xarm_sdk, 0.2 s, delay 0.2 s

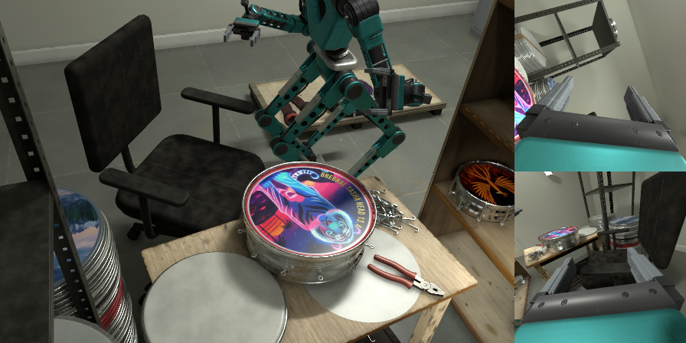R 378 -72 779, 53 84 -7, 85 -53 2, 94. L 220 629 950, 89 28 36, -16 -55 82, 94. Camera 852 1585 1628, -24 -71 -66, -95 30 3
right.set_servo_cartesian([377.8, -72.4, 779.4, 165.2, -85.9, 72.6])
right.set_gripper_position(850)
left.set_servo_cartesian([220.1, 628.5, 949.6, 66.1, -25.9, 118.6])
left.set_gripper_position(850)

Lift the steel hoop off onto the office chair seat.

right.set_servo_cartesian([377.8, -72.3, 779.4, 165.2, -85.9, 72.6])
left.set_servo_cartesian([185.1, 702.7, 999.6, 48.7, 20.2, 112.7])
